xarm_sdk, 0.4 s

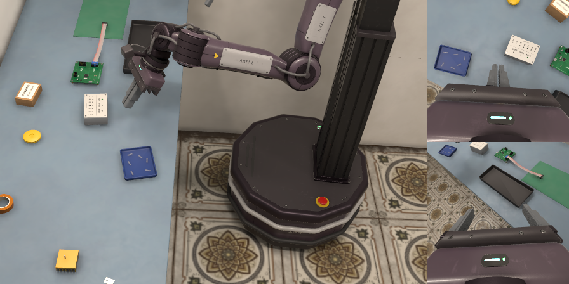R 429 -4 132, 45 60 -66, 78 -63 -4, 110. L 547 439 83, 45 25 -86, 47 -88 -1, 3. Camera 298 1600 1187, 1 -69 -72, -99 -9 7
right.set_servo_cartesian([429.2, -4.1, 132.3, -176.3, -48.8, 48.1])
right.set_gripper_position(850)
left.set_servo_cartesian([547.2, 438.7, 83.0, -179.6, -31.1, 28.0])
left.set_gripper_position(21)

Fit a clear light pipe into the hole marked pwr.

right.set_servo_cartesian([429.7, -4.2, 132.3, -176.3, -48.9, 48.1])
left.set_servo_cartesian([559.2, 392.0, 80.7, -180.1, -46.1, 20.0])
left.set_gripper_position(4)
